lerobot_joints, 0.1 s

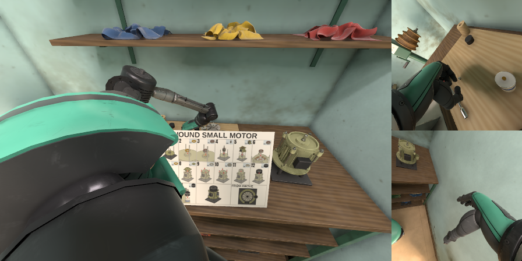R joints 114 105 -59 127 -72 100 -161, 259 -376 481, 0 0 -100, 99 14 0, 96, tips 15 -12 123, 21 106 124, 4 106 125, -13 107 122, -28 104 102. L joints 92 74 -124 83 70 -89 139, 337 577 63, -7 -2 -100, 58 -81 -2, 5, tips 18 -33 106, 18 -61 108, 7 -43 74, -10 -40 66, -21 -39 60. Torso joints 416. Base. Head 57 39. Camera 50 72 587, 42 65 -63, 84 -55 -1
{"right_j1.pos": 113.6, "right_j2.pos": 105.3, "right_j3.pos": -59.3, "right_j4.pos": 127.0, "right_j5.pos": -72.0, "right_j6.pos": 99.6, "right_j7.pos": -161.4, "right_grip.pos": 100, "right_thumb_x.pos": 14.9, "right_thumb_y.pos": -12.1, "right_thumb_z.pos": 123.1, "right_index_x.pos": 21.1, "right_index_y.pos": 105.7, "right_index_z.pos": 124.2, "right_middle_x.pos": 3.9, "right_middle_y.pos": 106.3, "right_middle_z.pos": 125.3, "right_ring_x.pos": -12.5, "right_ring_y.pos": 106.7, "right_ring_z.pos": 121.6, "right_little_x.pos": -28.2, "right_little_y.pos": 104.4, "right_little_z.pos": 102.2, "left_j1.pos": 91.5, "left_j2.pos": 73.6, "left_j3.pos": -123.5, "left_j4.pos": 82.6, "left_j5.pos": 70.4, "left_j6.pos": -88.7, "left_j7.pos": 139.4, "left_grip.pos": 5, "left_thumb_x.pos": 17.6, "left_thumb_y.pos": -32.8, "left_thumb_z.pos": 106.0, "left_index_x.pos": 17.9, "left_index_y.pos": -61.4, "left_index_z.pos": 107.8, "left_middle_x.pos": 6.6, "left_middle_y.pos": -43.3, "left_middle_z.pos": 74.4, "left_ring_x.pos": -9.8, "left_ring_y.pos": -40.5, "left_ring_z.pos": 66.4, "left_little_x.pos": -20.9, "left_little_y.pos": -39.2, "left_little_z.pos": 59.8, "t1.pos": 416.2, "forward.pos": 0.0, "left.pos": 0.0, "turn_left.pos": 0.0, "pan.pos": 56.9, "tilt.pos": 39.0}

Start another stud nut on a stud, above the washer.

{"right_j1.pos": 113.6, "right_j2.pos": 105.3, "right_j3.pos": -59.4, "right_j4.pos": 126.9, "right_j5.pos": -72.0, "right_j6.pos": 99.6, "right_j7.pos": -161.4, "right_grip.pos": 100, "right_thumb_x.pos": 14.9, "right_thumb_y.pos": -12.0, "right_thumb_z.pos": 123.1, "right_index_x.pos": 21.1, "right_index_y.pos": 105.6, "right_index_z.pos": 124.3, "right_middle_x.pos": 3.9, "right_middle_y.pos": 106.3, "right_middle_z.pos": 125.3, "right_ring_x.pos": -12.6, "right_ring_y.pos": 106.7, "right_ring_z.pos": 121.6, "right_little_x.pos": -28.2, "right_little_y.pos": 104.3, "right_little_z.pos": 102.2, "left_j1.pos": 88.6, "left_j2.pos": 74.6, "left_j3.pos": -123.4, "left_j4.pos": 79.2, "left_j5.pos": 73.5, "left_j6.pos": -87.3, "left_j7.pos": 141.9, "left_grip.pos": 5, "left_thumb_x.pos": 17.7, "left_thumb_y.pos": -33.2, "left_thumb_z.pos": 106.0, "left_index_x.pos": 17.6, "left_index_y.pos": -60.7, "left_index_z.pos": 107.6, "left_middle_x.pos": 6.6, "left_middle_y.pos": -43.4, "left_middle_z.pos": 74.6, "left_ring_x.pos": -9.9, "left_ring_y.pos": -40.6, "left_ring_z.pos": 66.4, "left_little_x.pos": -21.5, "left_little_y.pos": -39.3, "left_little_z.pos": 59.0, "t1.pos": 416.2, "forward.pos": 0.0, "left.pos": 0.0, "turn_left.pos": 0.0, "pan.pos": 56.8, "tilt.pos": 39.0}
